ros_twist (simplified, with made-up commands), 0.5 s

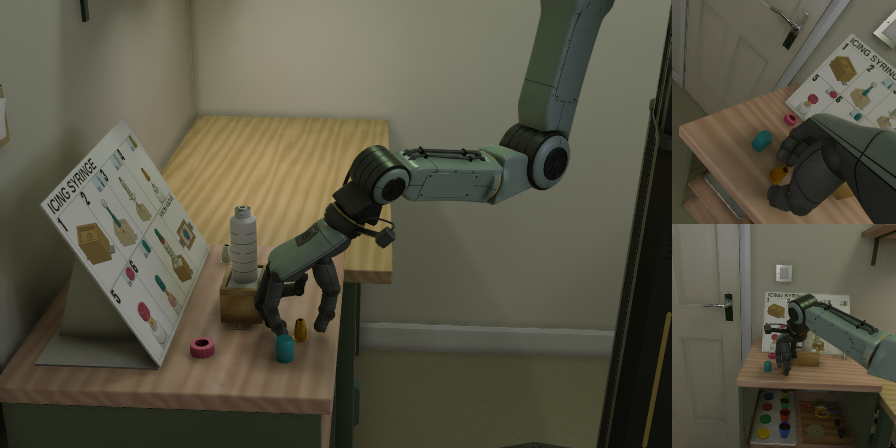R 447 401 26, 0 0 -100, 91 42 0, 40, tips 19 26 148, 30 85 150, 8 85 149, -13 49 79. Camera 100 1519 703, 23 -89 -40, -97 -26 1

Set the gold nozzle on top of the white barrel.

twist: {linear: {x: 0.000, y: 0.000, z: -0.006}, angular: {x: 0.00, y: 0.00, z: 0.00}}
gripper: {position: 0.027}
thumb: {thumb_x: 0.000, thumb_y: 0.010, thumb_z: 0.000}
index: {index_x: 0.000, index_y: -0.013, index_z: 0.000}
middle: {middle_x: 0.000, middle_y: -0.013, middle_z: 0.000}
ring: {ring_x: 0.000, ring_y: 0.000, ring_z: 0.000}
